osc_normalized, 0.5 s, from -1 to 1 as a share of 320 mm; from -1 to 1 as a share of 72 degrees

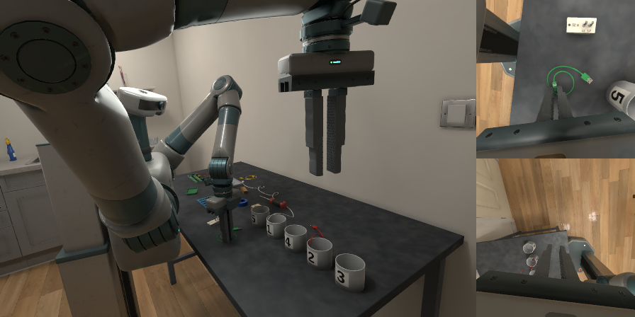R 367 -468 376, 0 0 -100, -100 6 0, 20. L 293 -12 15, 0 0 -100, 82 57 0, 9. Base. Camera 133 -792 488, 27 94 -23, 95 -29 -8

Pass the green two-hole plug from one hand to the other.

[0.006, 0.035, -0.004, -0.007, 0.001, -0.134, 0.67, 0.009, -0.025, 0.042, 0.000, 0.003, 0.011, 1.00, 0.000, 0.000, 0.000]
